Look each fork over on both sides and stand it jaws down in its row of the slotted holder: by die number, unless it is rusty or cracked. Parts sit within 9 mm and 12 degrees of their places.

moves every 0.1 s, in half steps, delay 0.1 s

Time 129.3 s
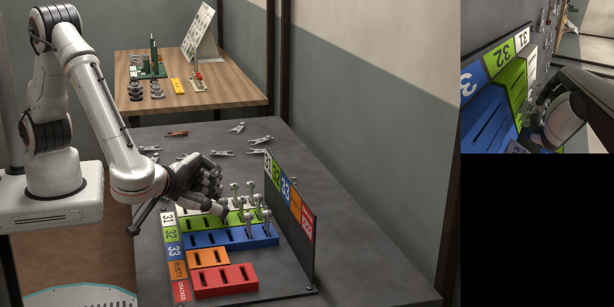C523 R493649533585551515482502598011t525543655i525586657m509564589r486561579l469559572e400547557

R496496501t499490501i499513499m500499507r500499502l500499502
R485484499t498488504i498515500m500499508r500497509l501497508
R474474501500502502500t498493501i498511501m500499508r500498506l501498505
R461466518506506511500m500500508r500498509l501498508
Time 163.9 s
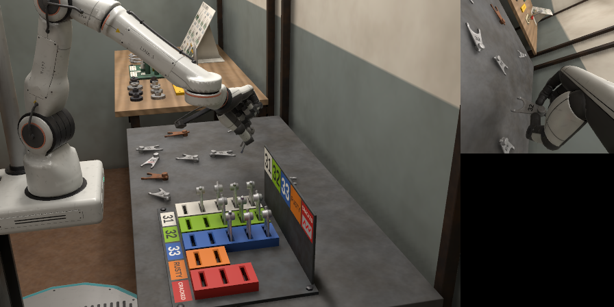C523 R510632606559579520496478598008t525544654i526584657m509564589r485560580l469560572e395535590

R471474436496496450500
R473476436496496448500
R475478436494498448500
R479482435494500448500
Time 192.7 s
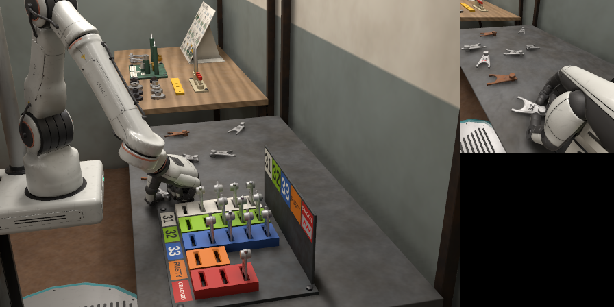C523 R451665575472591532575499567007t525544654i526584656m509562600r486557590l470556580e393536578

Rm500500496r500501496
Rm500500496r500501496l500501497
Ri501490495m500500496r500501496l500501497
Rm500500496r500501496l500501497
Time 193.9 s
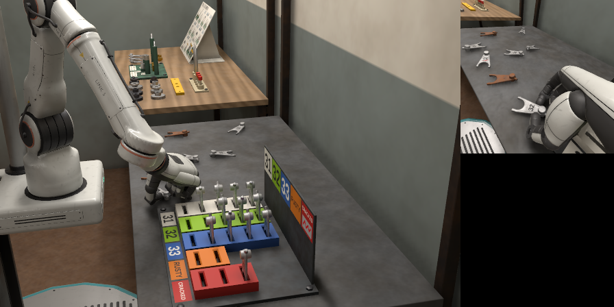C523 R451663574475592530574498568008t525545654i525584656m509563589r486561580l469559572e392536579

R508450458478490462500
R507446452475488454500
R507446445474488452500
R509450441474488452500
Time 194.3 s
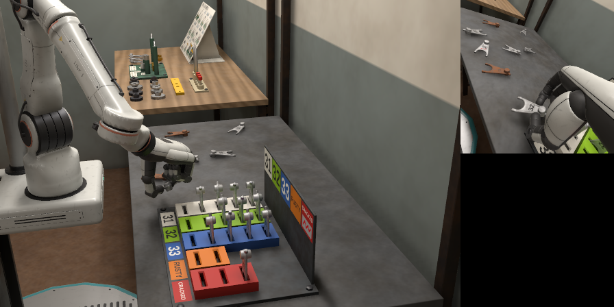C523 R455652563502599513566489574008t525545654i525584656m509564589r486561579l469559572e381532587

R508454439474488452500
R510456437475490454500
R510460437475490454500
R512464436473490454500
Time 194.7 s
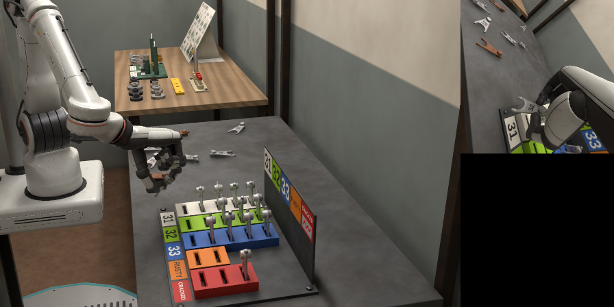C523 R459642549538592496554481582008t525545654i525584656m509564589r486561579l469559572e374531594

R512464436471490455500
R511466434469490455500
R511468434469490455500
R514472438471492457500
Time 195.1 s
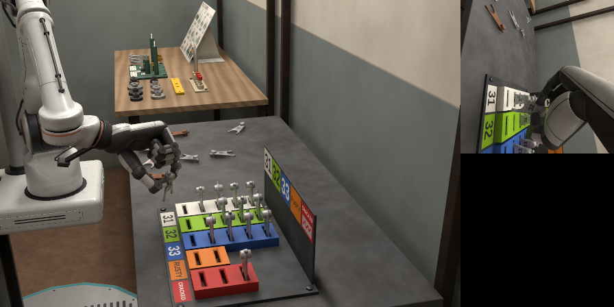C523 R463633534568571482541484590008t525545654i525584656m509564589r486561579l469559572e374532592

R515476442473492458500
R512480457477494468500
R505486473484498481500
R502490489
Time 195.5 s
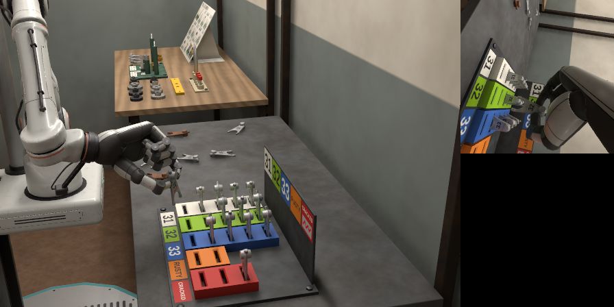C523 R466627522585546476532490594008t525545654i525584656m509564589r486561579l469559572e376533583

hold
hold
hold
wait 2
R500500502
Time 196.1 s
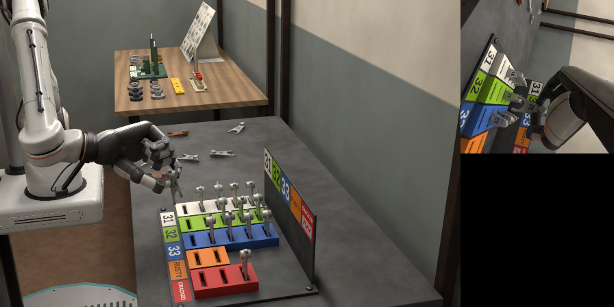C523 R467626522586544475532491594008t525545654i525584656m509564589r486561579l469559572e376533583

hold
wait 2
R508502488500498500500
R518504470500496500500
R531506443498486502500
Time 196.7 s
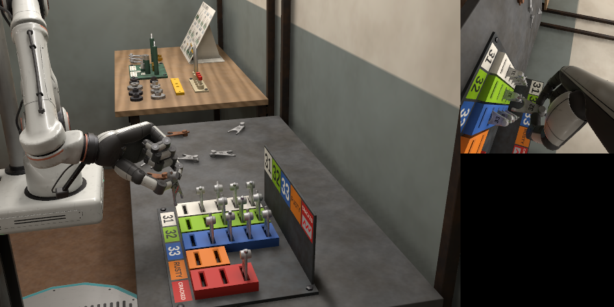C523 R468626520586544476531491595008t525545654i525584656m509564589r486561579l469559572e377533582

R542504424497478505500
R550504413497474507500
R550502415497474507500
R549502417497476507500
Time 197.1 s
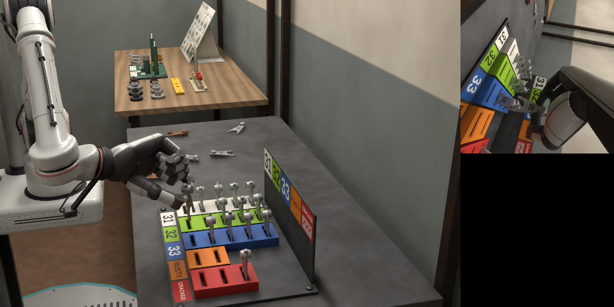C523 R477628504587548490515494599008t525545654i525584656m509564589r486561579l469559572e385540562

R547502421497478505500
R542506426496478503500
R540508433498480502500
R535512442498482502500
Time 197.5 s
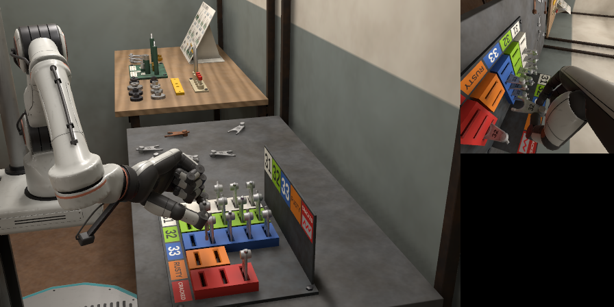C523 R486630488585552506496495600008t525545654i525584656m509564589r486561579l469559572e395555542

R531516451496484503500
R526522456496484503500
R521528463496486503500
R514534477498492500500
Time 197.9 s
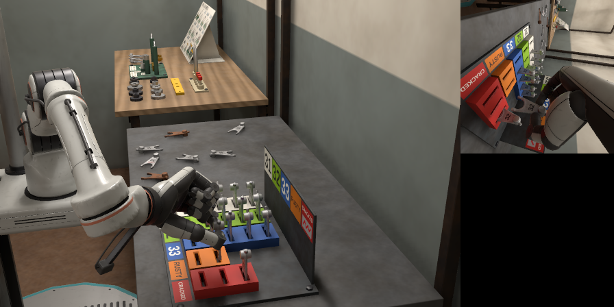C523 R492635478582555517482495598008t525545654i525584656m509564589r486561579l469559572e404576528

R508532488
R503520495
hold
hold
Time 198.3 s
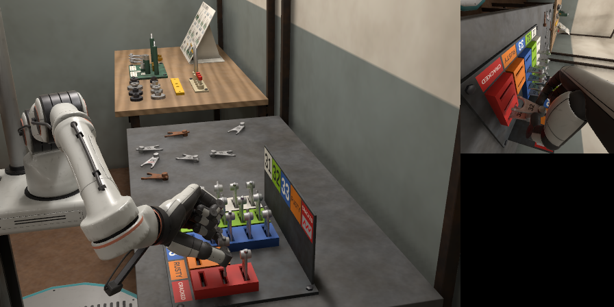C523 R494641475581555519480496598008t525545654i525584656m509564589r486561579l469559572e407588523

hold
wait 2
R498496502
hold
R498496502
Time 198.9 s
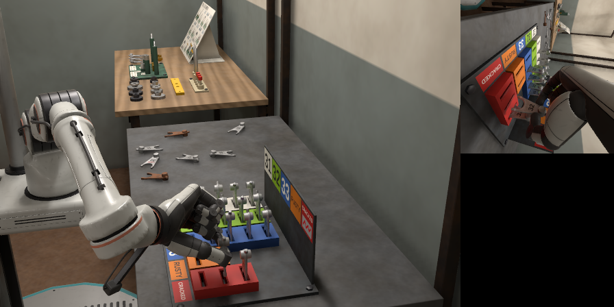C523 R494641475581555519480496598008t525545654i525584656m509564589r486561579l469559572e407587523

hold
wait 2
R498500502500498500500
R500504502
R500510502
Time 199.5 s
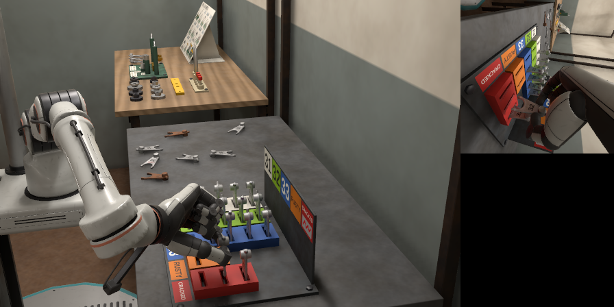C523 R494641475581555519480496598008t525545654i525584656m509564589r486561579l469559572e407587523

R498510502t500510496
R498508500498500500500
R498508500
R498510502
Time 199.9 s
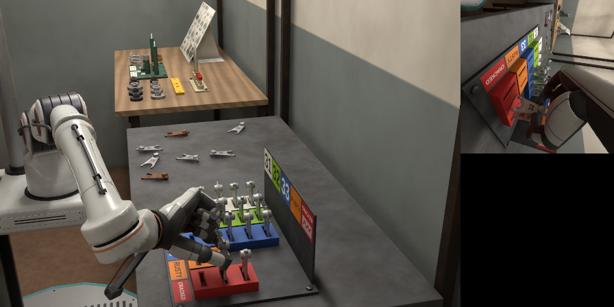C523 R494643475581555519479496598008t524545654i525584656m509564589r486561579l469559572e407588523

R498510502
R498508502
R500508502
R500508502
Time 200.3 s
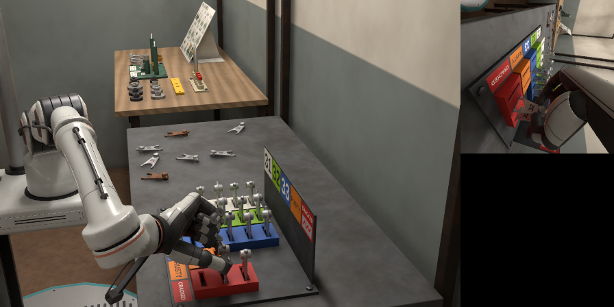C523 R494646475581555519479496598008t524545654i525584656m509564589r486561579l469559572e408589523

R498508502
R498510502
R498510500
R498508500
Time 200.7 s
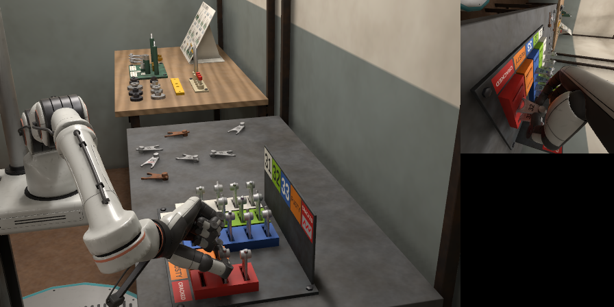C523 R494648475581555519479496598008t524545654i525584656m509564589r486561579l469559572e408590522

hold
R498500502
hold
hold
R500500502t500506498i501494498
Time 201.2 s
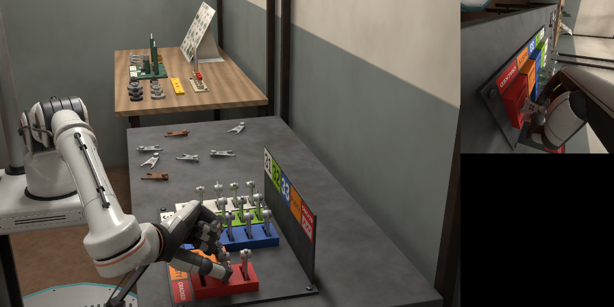C523 R494650475581555519479497598008t524545654i525584656m509564589r486561579l469559572e408590522

Rt500501500i500499500
R498500502t500499500i500501500
Rt500498500i500502500
Ri500502499
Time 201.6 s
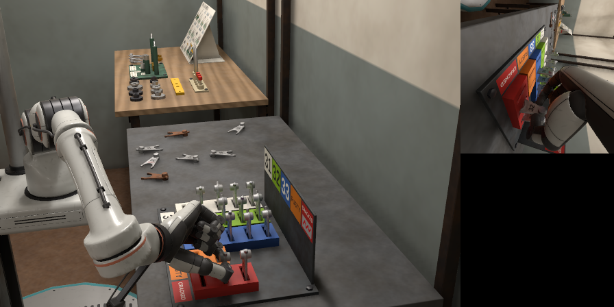C523 R494650475581555519479497598010t524543655i525586657m509564589r486561579l469559572e408590522

Rt501498499i500502499
Rt500491502i499510499m500499505r500499502l500499502
R498494502t499488503i498514500m500499508r500497509l501497507
R487484498t498491502i498512501m500499508r500498506l501498505
R473472499500498500500t499496499m500500509r500496506l501498508
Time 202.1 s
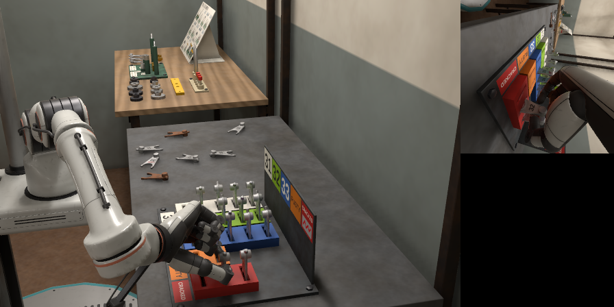C523 R494650475581555519479497598023t524535656i524595656m509563594r486560582l469558574e408590522

R461456518497494507500t500500499m500499508r500497505
R458448545495488513500l501499506
R474454583491482518500m500500503r500500503l501500503
R494470611490478522500r500501502
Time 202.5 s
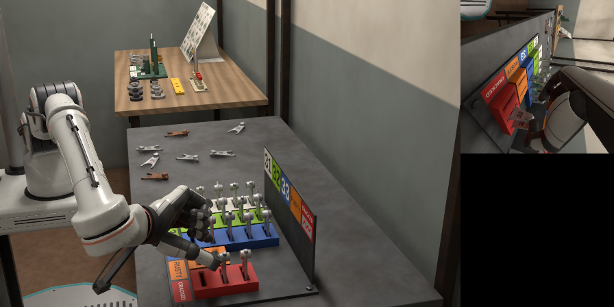C523 R486642479578559521476498597029t523531656i523601657m509562604r486556590l470556582e405580526

R507480625491476524500m500500501r500501502l500500501
R511482626492478522500r500501502
R513486626493480518500
R514488630493480516500
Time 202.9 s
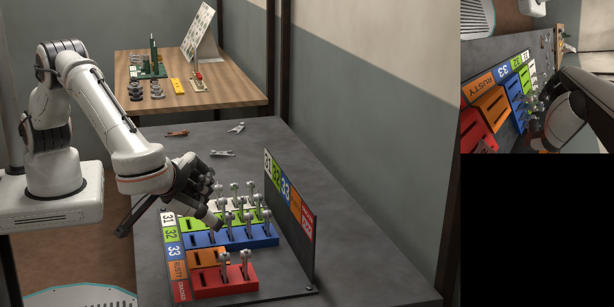C523 R486637503564572527462500592028t523532656i523601657m509562605r486556593l470555584e407561542

R514492630493482516500
R514494630493484514500
R514498632493486514500
R511502628492488512500
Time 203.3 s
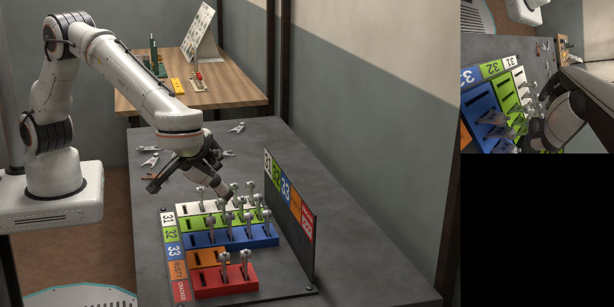C523 R489636531553580529451502587028t523532656i523601657m509562605r486557593l470555584e408549558

R510504631492488512500
R509506627494488509500
R509510627494488509500
R507514627494490509500
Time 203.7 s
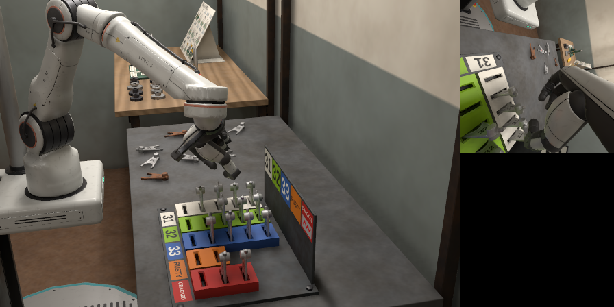C523 R491638558544586526444503582028t523532656i523601657m509562605r486557593l470555584e406543573

R507514627494490509500
R505516627494490509500
R507518627494490509500
R507518627494492509500
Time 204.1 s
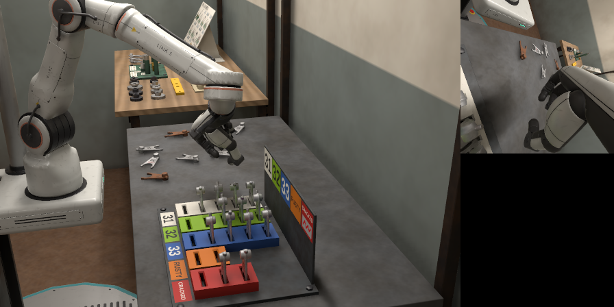C523 R492642585535591523438504578028t523532656i523601657m509562605r486557593l470555584e406540583

R511516624496492509500
R513516626496492509500
R515518626496492509500
R514516624496492509500
